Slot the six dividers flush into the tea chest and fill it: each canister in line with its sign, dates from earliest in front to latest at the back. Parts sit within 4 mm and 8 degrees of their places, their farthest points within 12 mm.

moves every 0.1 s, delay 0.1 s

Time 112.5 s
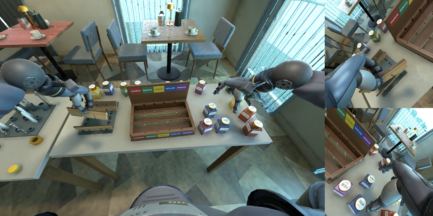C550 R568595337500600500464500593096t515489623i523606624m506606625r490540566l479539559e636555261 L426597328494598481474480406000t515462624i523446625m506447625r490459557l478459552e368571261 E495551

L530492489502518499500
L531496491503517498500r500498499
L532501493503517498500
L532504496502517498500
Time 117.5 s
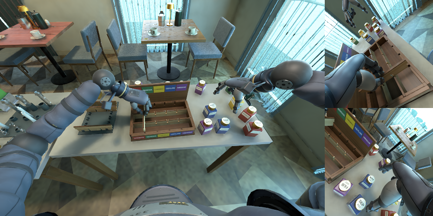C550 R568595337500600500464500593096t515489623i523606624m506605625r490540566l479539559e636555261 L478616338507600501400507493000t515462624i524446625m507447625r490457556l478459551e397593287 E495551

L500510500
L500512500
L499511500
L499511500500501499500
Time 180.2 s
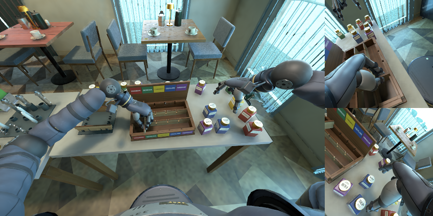C550 R568595337500600500464500593096t515489623i523606624m506605625r490540566l479539559e636555261 L480623324503597474401500489000t516461624i524447626m506447624r490457556l478459551e396593286 E495551

L500496500505500501500t500502500i500498500m500498500
L499496504508500501500t500502499i500497499m500497499
L498496511510500501500t500506500i500490500m500493500r500501502l500501501
L497497520511500501500t500506500i499492500m500493501r500502504l500502505
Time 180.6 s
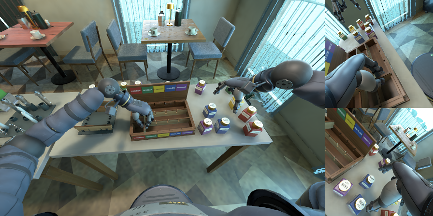C550 R568595337500600500464500593096t515489623i523606624m506606625r490540566l479539559e636555261 L480621325502599483401500489006t516465624i524444626m506444624r490457556l478459551e395592286 E495551

L496498526511500501500t500503500i499495500m500495501r500503505l500501504
L497500522510500501500r500501506l500501503
L498501514507500501500l501501504
L499501506r500499503l501501504
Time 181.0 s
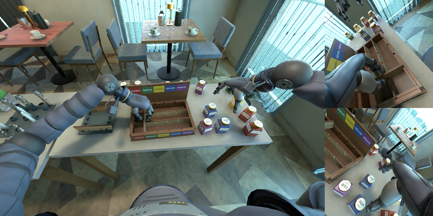C550 R568595337500600500464500593096t515489623i523606624m506606625r490540566l479539559e636555260 L478621335500600498401500490016t516469624i524438626m506438625r490459562l478460555e396591287 E495551

L500500502501500500500r500500502l501500504
Lr500500502l500500502
Lt499497500i500505500m500504500r500501502
Lt499496500i500506500m500505500
Lt500496500i500506500m500505500
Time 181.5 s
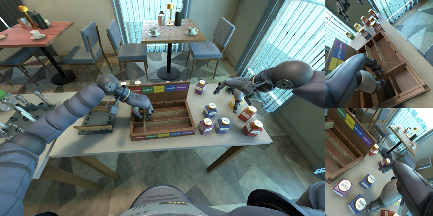C550 R568595337500600500464500593096t515489623i523606624m506605625r490540566l479539559e636555261 L478621336500600500401500489015t515468624i524438626m506438625r490459565l479461559e396591287 E495551

Lt500496500i500506500m500505500
Lt500496500i500506500m500505500
Lt500496500m500505500
Lt500498500i500501499m500500499
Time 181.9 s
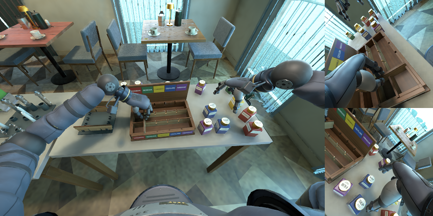C550 R568595337500600500464500593096t515489623i523606624m506605625r490540566l479539559e636555261 L478621336500600500401500489004t515463624i524445626m506445626r490460566l479461559e396591287 E495551

Lt501494498i499506498m500503498r500500499
Lt501488495i498509496m499506496r500500497l501499498
Lt502484494i497511496m499509496
Lr500500497l501500497
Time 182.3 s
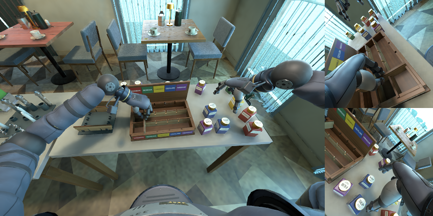C550 R568595337500600500464500593096t515489623i523606624m506606625r490540566l479539559e636555261 L478621336500600500401500489001t515462624i524446626m506446625r490460564l479461558e396591287 E495551

Lr500500497l500500497
Lr500500497
Lr500500497l500500498
Lr500500497l500499498
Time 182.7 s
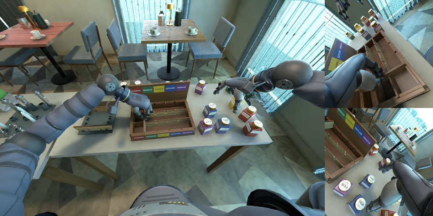C550 R568595337500600500464500593096t515489623i523606624m506605625r490540566l479539559e636555261 L478621336500600500401500489000t515462624i524447626m506446625r490460560l479461555e396591287 E495551

hold
Lr500499498l500499498
hold
hold
Lr499499499l500499499
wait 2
Lr500499499l500499499
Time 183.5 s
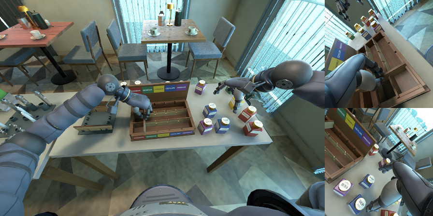C550 R568595337500600500464500593096t515489623i523606624m506605625r490540566l479539559e636555261 L478621336500600500401500489000t515462624i524447626m506446625r490458556l478458551e396591287 E495551

hold
hold
hold
hold
hold
hold
hold
hold
hold
hold
hold
hold
hold
hold
hold
hold
hold
hold
hold
hold
Lt501485494m500507497r500499500
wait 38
L499501500497500500500t502480492i497512495m499509495l501501500
L499501500495500499500t505467483i495519491m498516491r500500501l501501501
L499502500494500499500t507460475i494524487m497520487
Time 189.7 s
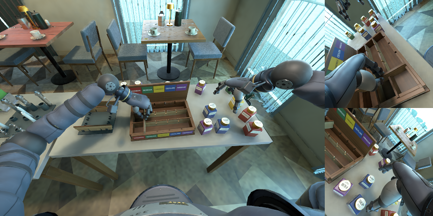C550 R568595337500600500464500593096t515489623i523606624m506606625r490540566l479539559e636555261 L478621336500600497401500489000t515461624i524447626m507446625r490457556l478458551e396591288 E495551

L499502500495500500500t507459475r499500500
L499502500496500500500t506459474m498520488l500500499
L500503500497500500500r500500499
Li493524487
